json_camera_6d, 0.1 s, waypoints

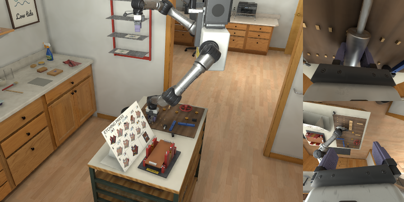R -100 -547 1921, -1 86 50, 5 -50 86, 94. L 6 143 2078, -2 86 51, 94 19 -30, 40. Base. Camera 1195, 1 -86 -50
{"right": {"position": [-0.100, -0.547, 1.921], "rotation": [-0.999, -0.035, 0.041, 0.053, -0.502, 0.863], "gripper": 0.094}, "left": {"position": [0.006, 0.143, 2.078], "rotation": [0.352, -0.470, 0.809, 0.936, 0.192, -0.295], "gripper": 0.040}, "base": [0.000, 0.000, 0.000]}

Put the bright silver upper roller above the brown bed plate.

{"right": {"position": [-0.100, -0.546, 1.922], "rotation": [-0.999, -0.035, 0.041, 0.053, -0.502, 0.863], "gripper": 0.094}, "left": {"position": [0.006, 0.122, 2.066], "rotation": [0.351, -0.471, 0.809, 0.936, 0.193, -0.294], "gripper": 0.000}, "base": [0.000, 0.000, 0.000]}
